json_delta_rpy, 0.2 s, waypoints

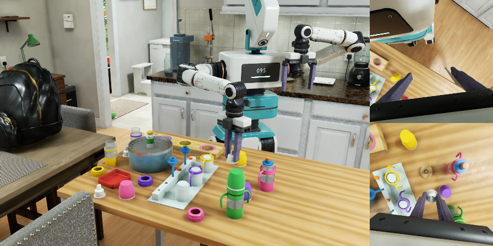R 584 -303 145, 0 0 -100, 89 45 0, 32. L 276 129 316, 0 0 -100, 0 100 0, 128. Base. Camera 1735 -760 715, -92 22 -33, 23 97 0

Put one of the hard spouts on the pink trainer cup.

{"right": {"position": {"x": 11.6, "y": 56.6, "z": 24.0}, "grip": 0.17}, "left": {"position": {"x": 0.1, "y": 0.1, "z": 0.0}}, "base": {"forward": -0.1, "left": 0.0, "turn_left": 0.0}}
